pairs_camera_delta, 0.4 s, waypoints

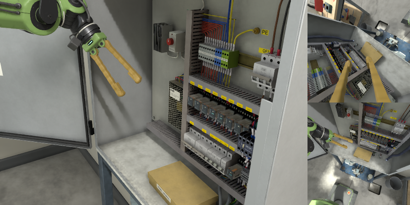R -71 -49 821, 62 79 4, -74 56 38, 48. Camera 651, 0 -91 -41

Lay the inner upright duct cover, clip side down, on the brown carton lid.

position x=+38 y=+7 z=+15 rotation rx=+20.4 ry=+6.1 rz=+3.6 grip=-9
